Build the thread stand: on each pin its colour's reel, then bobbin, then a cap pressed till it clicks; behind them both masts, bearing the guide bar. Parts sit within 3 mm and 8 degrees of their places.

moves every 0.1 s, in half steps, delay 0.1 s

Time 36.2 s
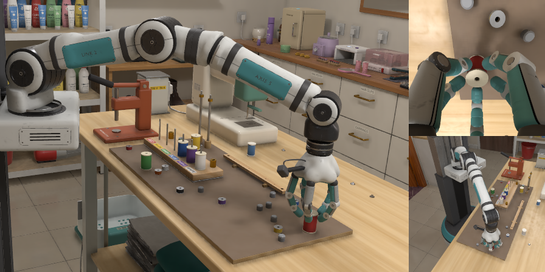C518 R570641542500600500542500591036t500477647i523492647m516523646r485522646l477492647e476549571

Rt500506500i495502500m498497501r503496500l505502500
Ri495502500m497496500r503496500l506502500
R497496503t500500499i495502500m497495500r499500500l506502500
R491488514i499500499m496495499r499500499l501500499
R483480530t500506498i495502497m497496498r503494497l506502497
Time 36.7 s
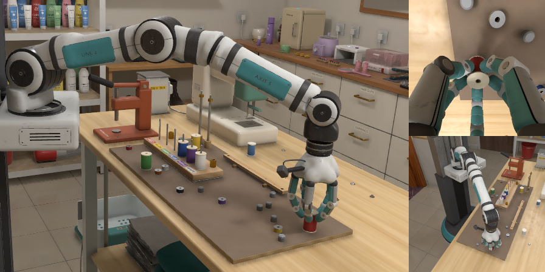C518 R569640544500600500542500591030t500479647i520494647m514519648r485521647l480493648e476547572

R468476557t500510496i489503494m494492495r508489495l512504493
R453478581t500514494i484505491m491488492r511485492l518506490
R446478593t500511495i486505493m492489493r509487493l516505491
R446478596t500512494i486505492m491488492r509486492l517505491
R446478596i485505492r510486492l517504490
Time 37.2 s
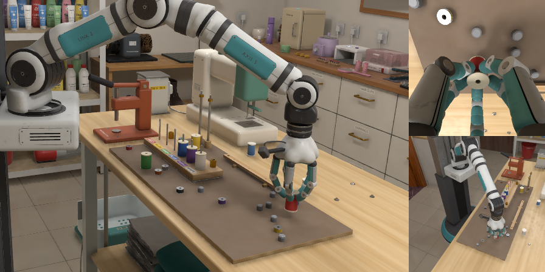C518 R557634566501600500542500591027t500482647i518494646m513518647r487519647l481494647e468527582

R446480596
R446480596i485506492
R446480596
R446480596
R446480596
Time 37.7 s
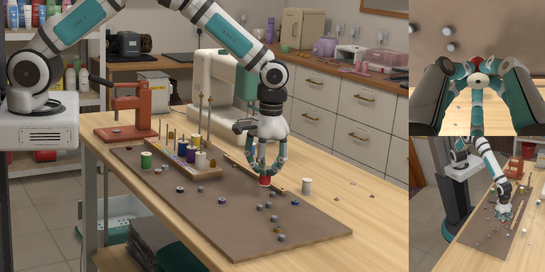C518 R544630590501600500542500591027t500482647i518494647m514518647r487519647l482494647e457512594

R446480596
R445480594
R442480592
R439480589
R435480587
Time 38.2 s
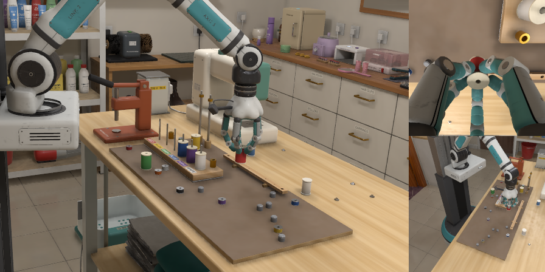C518 R529625616501600500542500591027t500482647i518494647m514518647r487519647l482494647e446503604

R431480583
R428482580
R425482578
R423480577
R423480577
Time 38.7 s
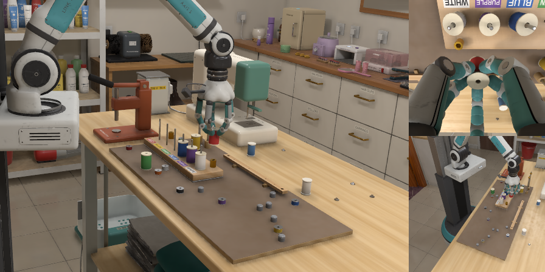C518 R507620641501600500542500591027t500482647i518494647m514518647r487519647l482494647e432496610

R423480577
R423480577
R424480575i486507492m490488492r509485492l517503491
R426480576
R425482578
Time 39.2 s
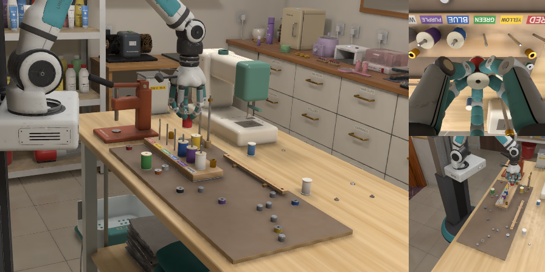C518 R489615660501600500542500591027t500482647i518494647m513519647r486519647l482494647e421492614

R425480578
R426482573
R432486566
R454502545
R475516524
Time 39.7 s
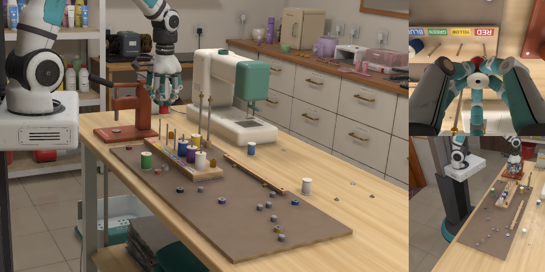C518 R471613680501600500542500591027t500482647i518494647m513519647r486519647l482494647e415492617

R491514508
hold
hold
hold
R499502494501500498500
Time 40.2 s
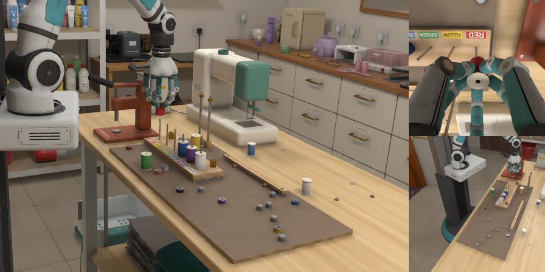C518 R470615680500600500542500591027t500482647i518494647m513519647r486519647l482494647e415492618

R499504492504500495500
R499504492
R498504493
R500508497
R498510499
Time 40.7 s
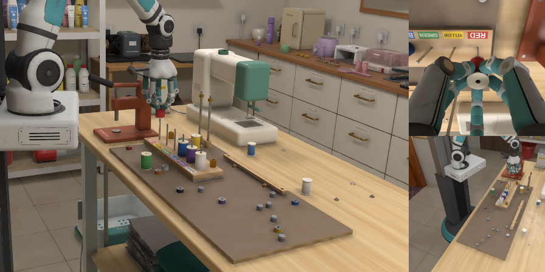C518 R470617679502600502542497591027t500482647i518494647m513519647r486519647l482494647e415492618

R498510499
R497508497i485506492r510486492
hold
R500500497
hold
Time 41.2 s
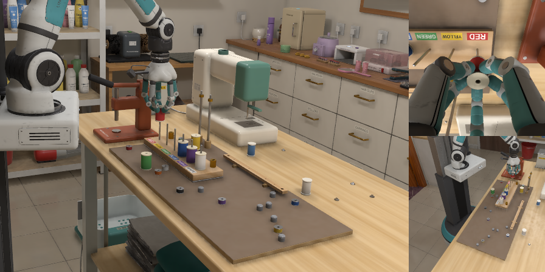C518 R470619679502600502542497591027t500482647i518494647m513519647r486519647l482494647e416492619

hold
R498510499
R498524499
R498542499
R498554496
R498554496
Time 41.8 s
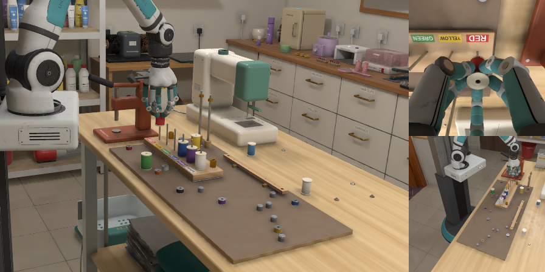C518 R470626679502600502542498591027t500482647i518494647m513519647r486519647l482494647e420494623

R500542497
R498528499
R498518499
hold
hold
